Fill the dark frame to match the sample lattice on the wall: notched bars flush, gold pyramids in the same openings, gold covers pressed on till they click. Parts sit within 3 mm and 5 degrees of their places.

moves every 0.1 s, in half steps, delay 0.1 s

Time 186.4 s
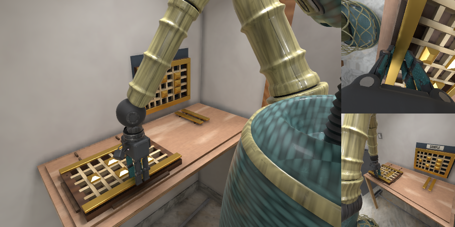C525 R467621387500600501433500575029e535464401

R500510500
R500510500
R500506500
R500502500
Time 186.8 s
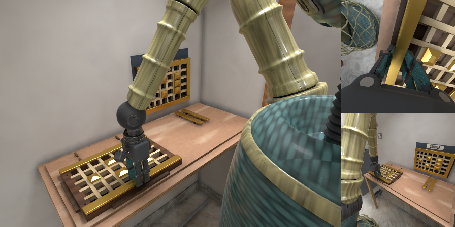C525 R467623387501600501433500575029e533465401

hold
hold
R500508500
R500514500
R500520500
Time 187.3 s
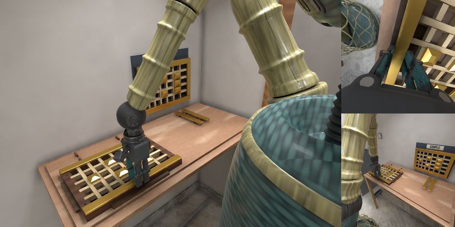C525 R467623387500600501433500575029e532465401

R500524500
R500524500
R500526500
hold
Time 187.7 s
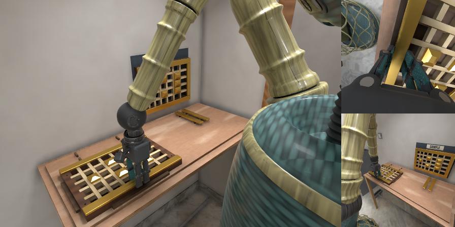C525 R467624387500600501433499575029e532465400

hold
R500518500
R500510500
R500504500
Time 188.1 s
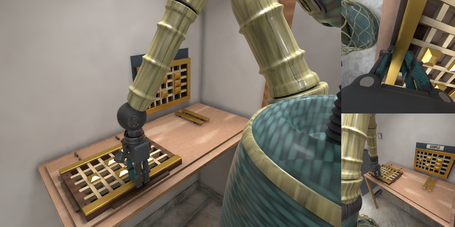C525 R467624387500600502433499575029e532465399

R500498500
R500496500
R500494500
hold
hold
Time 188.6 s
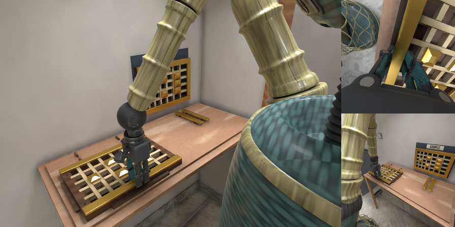C525 R467623387500600501433499575029e532465400

hold
R500498500
R500500500500500498510
hold
hold
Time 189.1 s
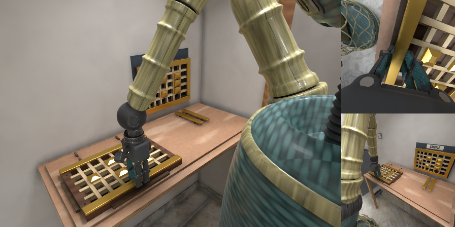C525 R467623387500600502433499575033e532465400

hold
hold
hold
R502490500
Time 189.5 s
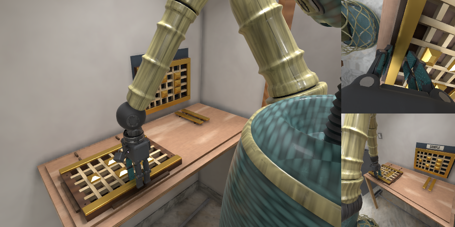C525 R467623387501600501433500575039e532465400

R502476504500502500500
R508462522500508500500
R519456546500516500505
R531468576500526500500
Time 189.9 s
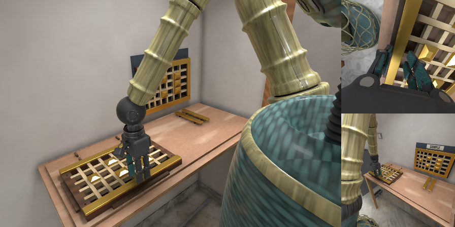C525 R468617390501600501437499578039e541462403

R539488597500534500500
R542498609500538500500
R544500611500538500500
R544500613502538500500e543504533
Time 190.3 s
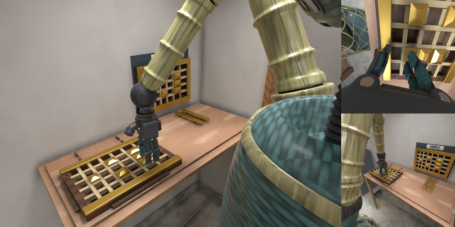C525 R476614409501600500456500590044e550462408

R546500615502540498500e538506531
R546500613502540498500
R546500615502540498500
R546500613502540500500
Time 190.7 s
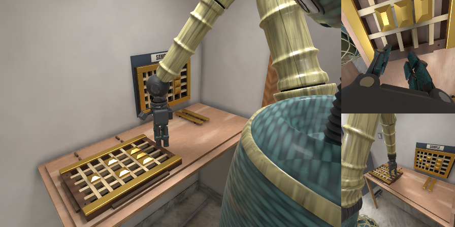C525 R487614437501600500488500599044e562464418

R544500613502540500500
R544500613502538498500
R544500615502540498500
R544500615504540498500
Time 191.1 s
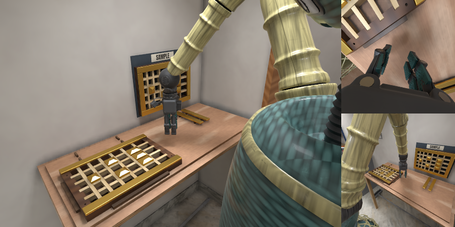C525 R496614459501600499514501599044e567466423

R544500613504538500500e512516530
R544500613502538500500
R546500615502540498500
R544500613502540498500
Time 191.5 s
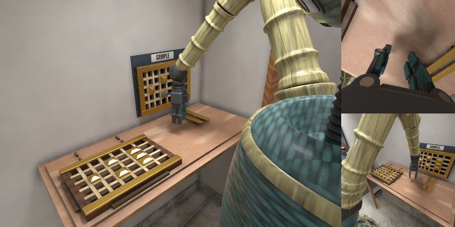C525 R508614487501600499546500589044e571471432

R544500613502540498500
R542504607502536500500
R535512593502530500500
R525526562502522498500
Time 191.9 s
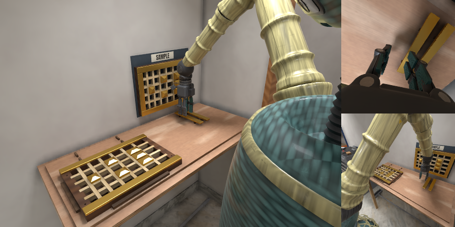C525 R516614508501600499567500574044e572476439

R510538530504512498500
R502534512e492518518
R500522502e500512512
R500512500e498506504
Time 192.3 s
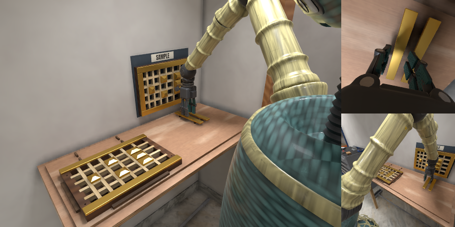C525 R520621517502600500575499566044e570481445

R500506498500500500500e496502502
R498500498
R498498498
hold
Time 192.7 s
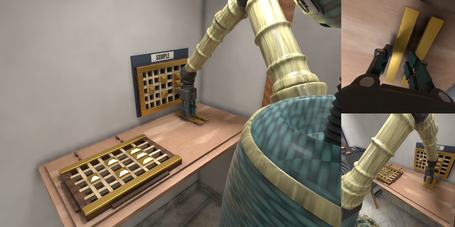C525 R520623518502600500575499566044e569482446

hold
hold
R498504498
R498508498500500502500
R500512498
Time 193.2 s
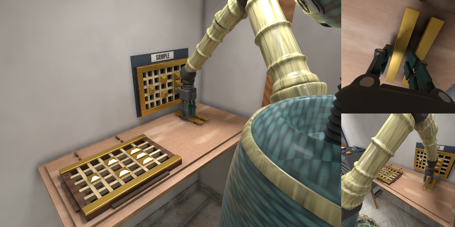C525 R520623517502600500575499566044e569482446

R502510500
R500508500
hold
R500502498
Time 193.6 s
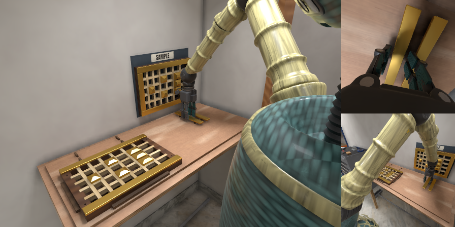C525 R520626517501600500575499567044e569483447

hold
hold
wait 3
R498498498
hold
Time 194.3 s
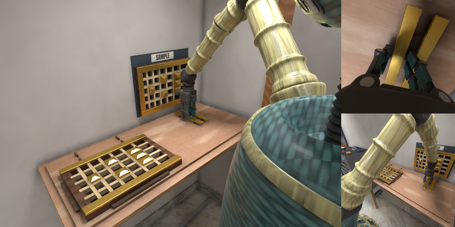C525 R520626517501600500575499566044e569483447

hold
hold
R500498498500500500460
R500498498500500500460
R500498500500500500460
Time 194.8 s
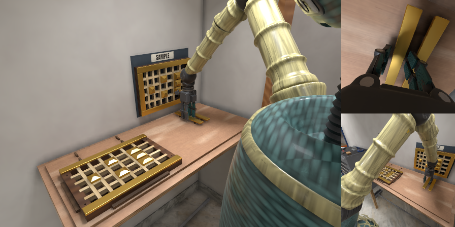C525 R520626517501600500575499566040e569483447

R500500500500500500469
hold
hold
R500492498
R500482498
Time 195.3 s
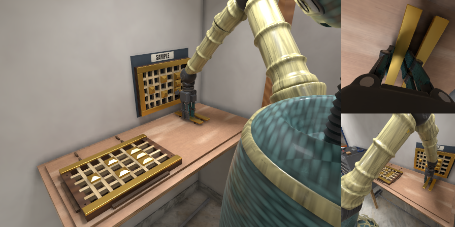C525 R520626517501600500575499567029e569483447

R498468498
R498454498
R486444482
R469446458
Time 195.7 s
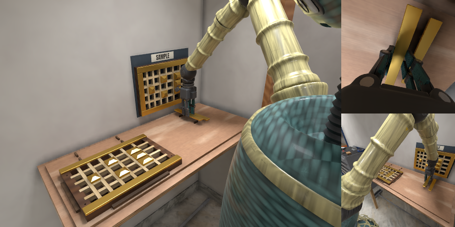C525 R519618517501600500575499566029e571479442

R449458433
R435478413
R429492403
R425498401500500500500
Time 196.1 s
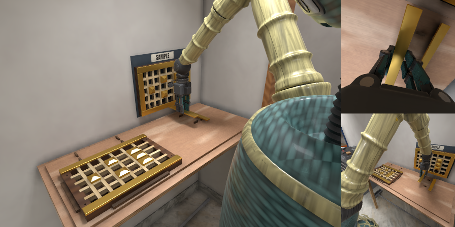C525 R509611504501600501575499566029e565473434

R425500401e451482453
R427500401
R427500401
R425498401
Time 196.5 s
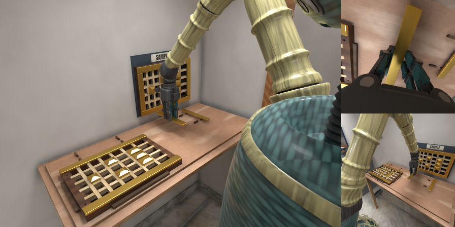C525 R493611482501600501575498566029e553468422

R425498401
R425498401
R427500401
R427500403
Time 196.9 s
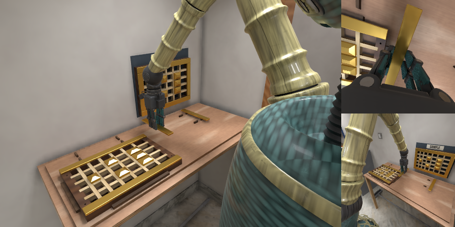C525 R474611458501600501575498566029e538465406

R425500401
R427498403
R427498403
R427498403
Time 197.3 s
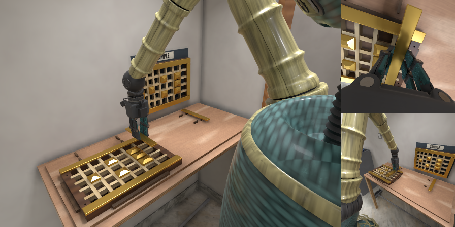C525 R458611436501600501575498566029e527465392

R425500403e459508451
R427500403
R427500403
R425498403
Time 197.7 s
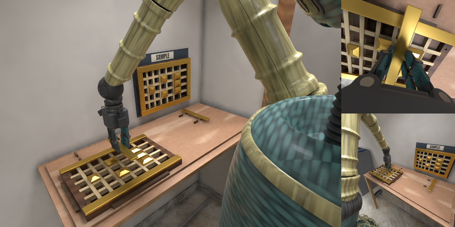C525 R443611417501600501575498566029e519467383

R425498401e465516465
R427500403e472518492
R431500409e472520504
R433502411e468524508
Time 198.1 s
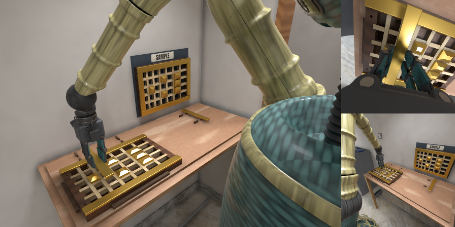C525 R425611393501600501575498566029e509472374

R445512431e468526510
R463530455e468528518
R482534478e476524522
R494526492
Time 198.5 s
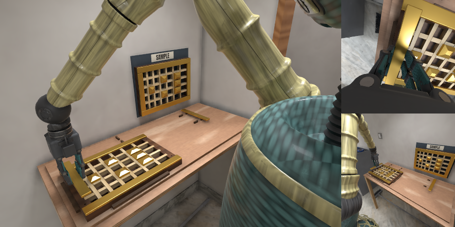C525 R415615380501600501575498566029e504476375

R500516498
R500510500
hold
hold
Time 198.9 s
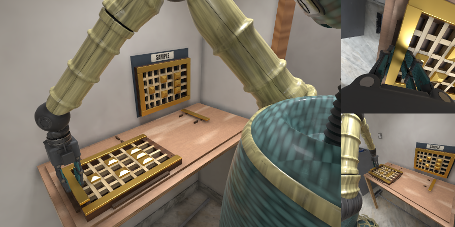C525 R414619379501600501575499566029e501479377

R502498500
hold
hold
hold
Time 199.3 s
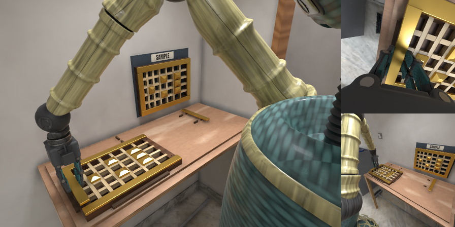C525 R414619379501600501575499566029e501479377

hold
R502500500
hold
hold
R500500500
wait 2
R500504500
R500508500
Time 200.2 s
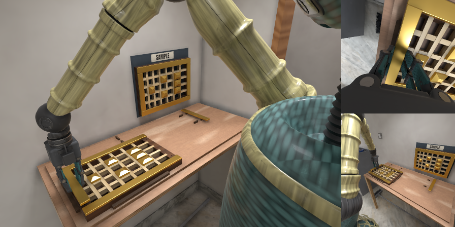C525 R414620379501600501575499566029e501479377

R500510500
R500508500
R500508500
R500510500
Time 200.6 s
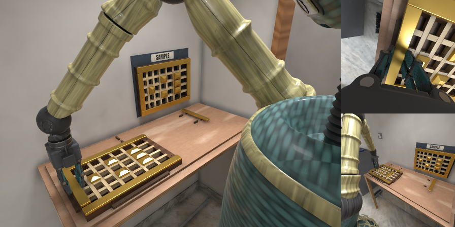C525 R414622379501600501575499567029e500480377

R500510500
R500508500
hold
hold
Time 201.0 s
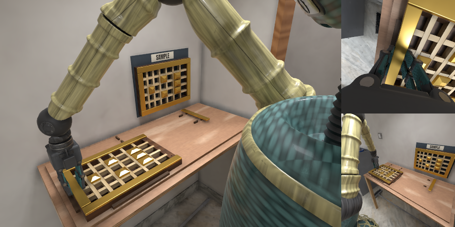C525 R414623379501600501575499567029e499480377

R500510500
R500516500
R500520500
R500524500
R498526502
R498528502
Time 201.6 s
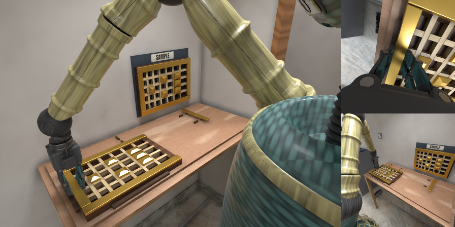C525 R414623379501600501575499567029e499481377

hold
hold
R500516500
R500508500
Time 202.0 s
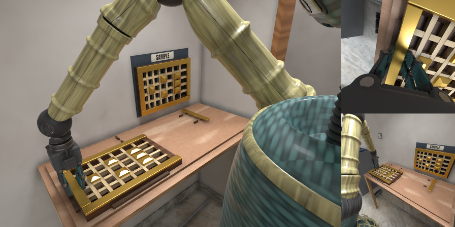C525 R414624379501600501575499567029e499481377

R500502500
R500496500
R500494500
R500492500
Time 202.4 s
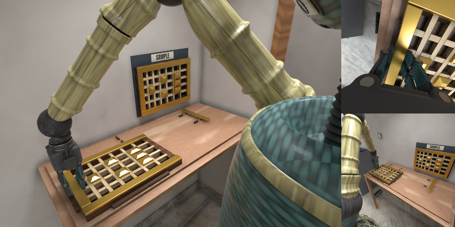C525 R414624379501600501575499567029e499481377

hold
hold
hold
R500498500
R500500500500500498510
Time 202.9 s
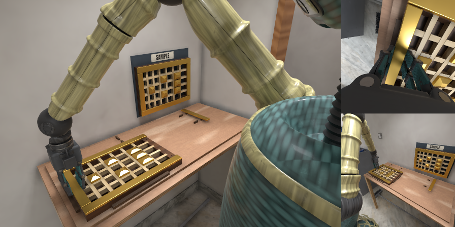C525 R414623379501600501575499567029e499480377

hold
R500498500500500500500
hold
hold
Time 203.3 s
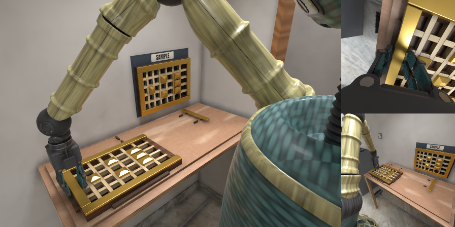C525 R414623380501600501575499566039e499481377

hold
hold
R502490500
R504476504
R518462522
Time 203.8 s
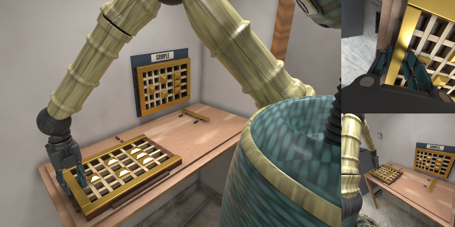C525 R414622380501600501575498567039e500480377

R535456543500500500505
R553468567
R567486587e553474561
R573496595
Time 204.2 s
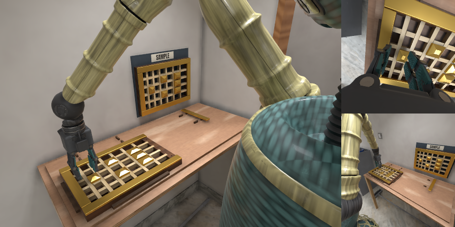C525 R423614391501600501575499566044e508474382

R575500597
R577500599
R577498599
R577500599
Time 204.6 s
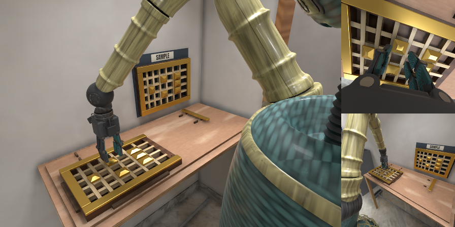C525 R443614416501600500575499567044e524469399

R575500597e559494559
R575498597
R575498597
R575498597
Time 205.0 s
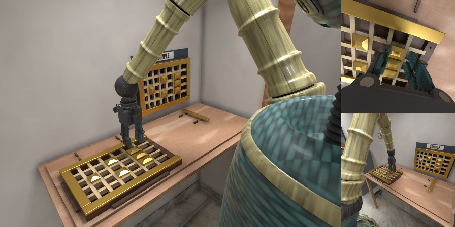C525 R458614435501600500575499567044e535468409

R575500597
R575500597e561506551
R575500597
R575498597
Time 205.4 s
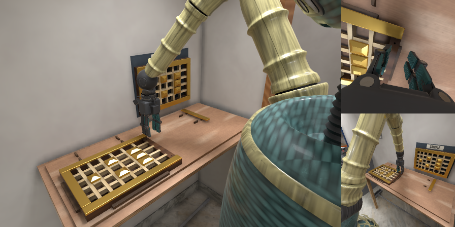C525 R475614456501600500575499566044e549469421

R573498597
R575498599e563516545
R575498599e565518545
R575500599
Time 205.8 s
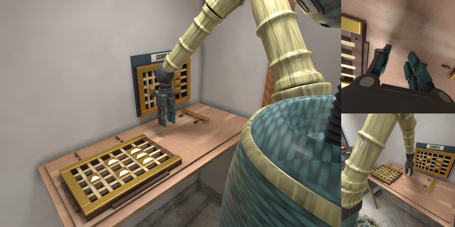C525 R492614478501600500575499566044e564472432

R573500597
R573498597
R575496599e559526537
R575498599e559530537
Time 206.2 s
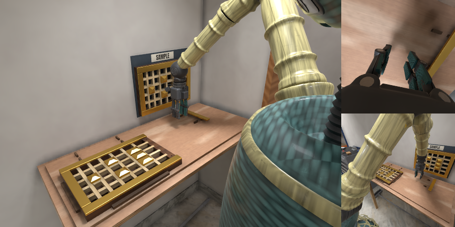C525 R511613502501600500575499567044e582478443

R575500599e553532535
R569502593
R563508583
R543524555
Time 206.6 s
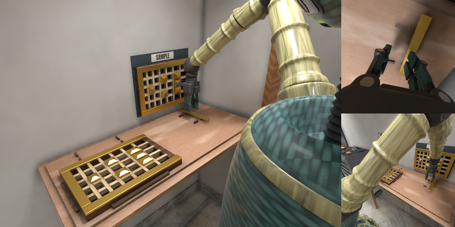C525 R528615522501600500575499566044e592486451

R520536530
R506534512
R502522504
R500510498
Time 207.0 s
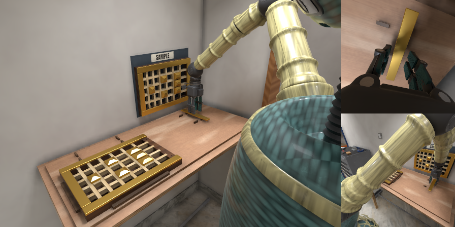C525 R531621527501600500575499566044e592489454

R500504498
R498502498
hold
R498498498
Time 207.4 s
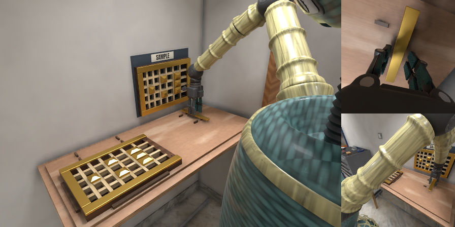C525 R531623526501600501575499566044e591490455

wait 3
R498506500
R498512502e504512510
R500514502e504512510
R502510500
